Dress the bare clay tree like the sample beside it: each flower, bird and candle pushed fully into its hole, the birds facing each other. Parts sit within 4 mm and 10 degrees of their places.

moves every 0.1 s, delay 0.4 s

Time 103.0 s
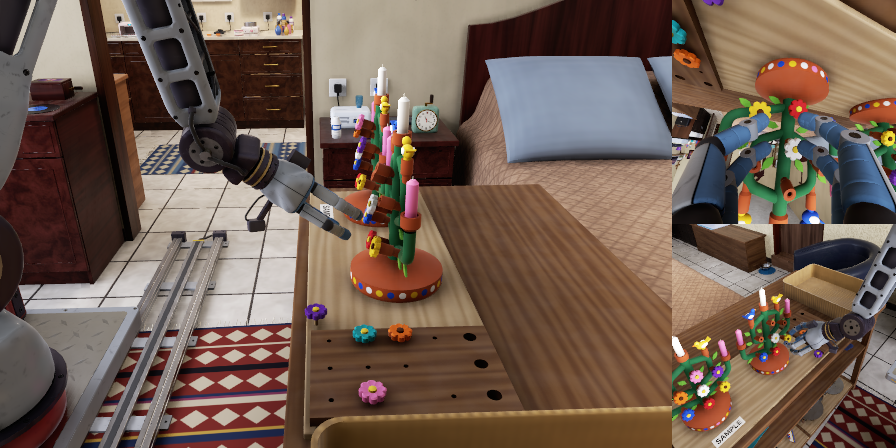C525 R504594451572565524458513590031t519477646i518524647m482523647r482477646e436466403

R493509483489481512500
R494510484488481511500
R494511484488481511500
R494510485487480511500
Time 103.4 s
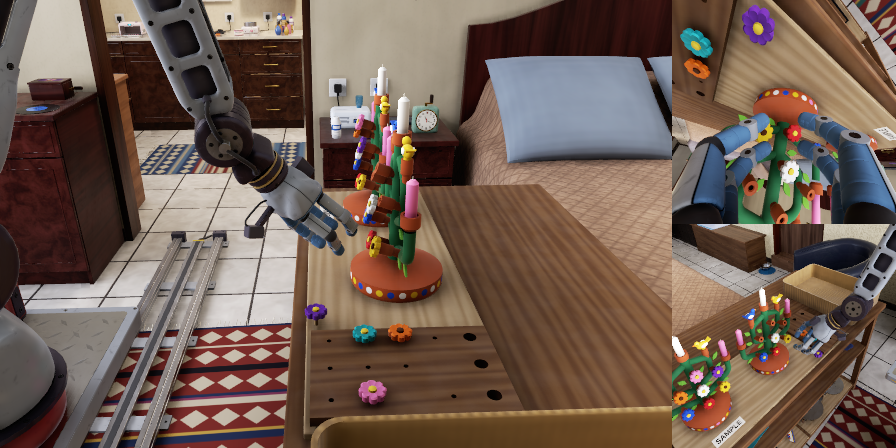C525 R500598444552580530435515574031t519476646i518524647m482523647r482477646e438463393

R494510485487479510500
R495510486487479510500
R495511487486480510500
R495510488486480509500
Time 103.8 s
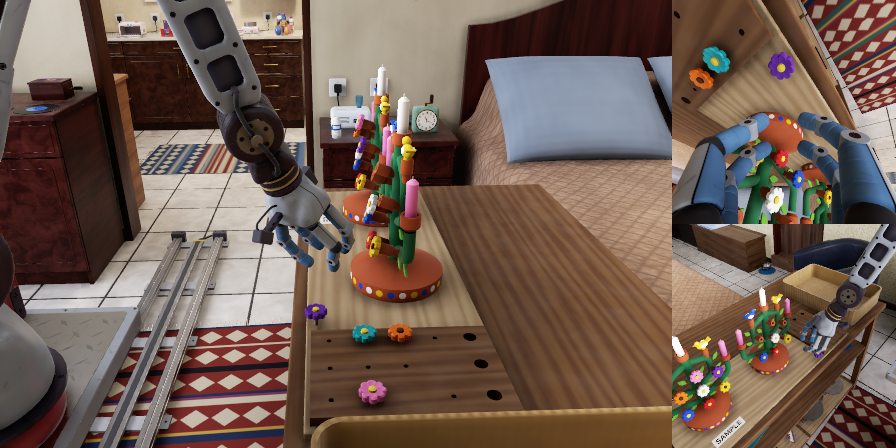C525 R497602438531591527415514551031t519476646i518524647m482523647r482477646e441463390

R495510488487481508500
R495511489488484507500
R496513491490489506500
R497514495494494504500
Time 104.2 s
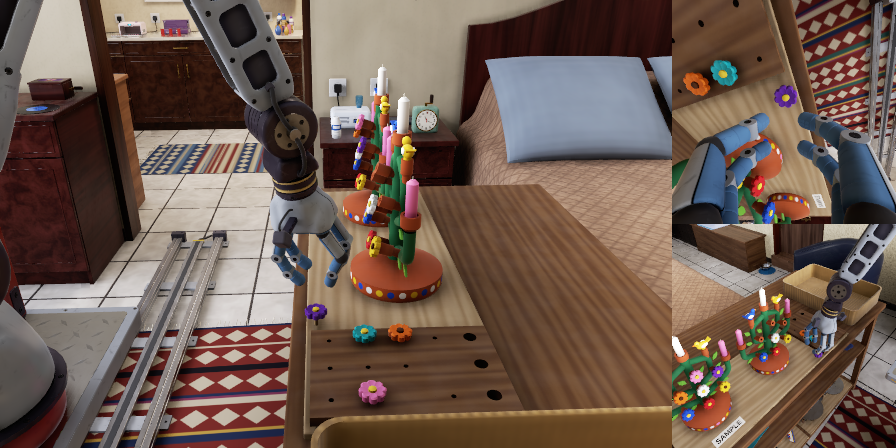C525 R494606431512598515403508522031t519476646i518524647m482523647r482477646e446465391

R498513497497497502500
R499509499499499501500
R500505500
hold
